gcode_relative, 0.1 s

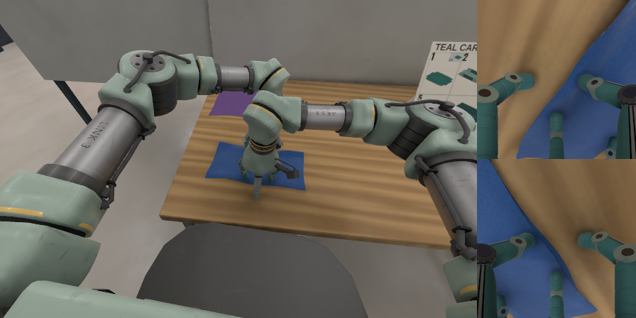R 420 3 816, 0 0 -100, -49 87 0, 61, tips 0 -39 147, 33 19 147, -33 19 146. L 572 2 815, 0 0 -100, -51 -86 0, 61, tips 0 39 146, 33 -19 146, -33 -19 146. Base. Head 9 49. Camera 103 11 1278, 65 10 -75, 15 -99 0

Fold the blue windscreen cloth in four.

T1 G91 G1 X0.0 Y0.0 Z0.0 A0.0 B0.0 C0.0 S61.3
T2 G91 G1 X0.0 Y0.0 Z0.0 A0.0 B0.0 C0.0 S61.2
T2 M100 (thumb) 0.0 0.0 1.0
